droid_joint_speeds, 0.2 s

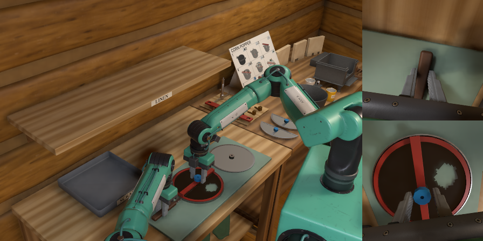R joints 110 44 -119 112 -82 71 162, 533 -208 53, 0 0 -100, -99 14 1, 39. L joints 83 17 -88 92 83 -90 -26, 575 -8 31, 0 0 -100, 98 -20 0, 21. Torso joints 527. Base. Camera 47 826 1010, 41 -75 -52, -87 -49 1

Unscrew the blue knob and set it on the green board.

[-0.03, 0.00, 0.04, -0.01, -0.01, 0.03, -0.29, 0.85, 0.00, 0.00, 0.00, 0.00, 0.00, 0.00, 0.00, 0.89, 0.000, 0.000, 0.000, 0.00]
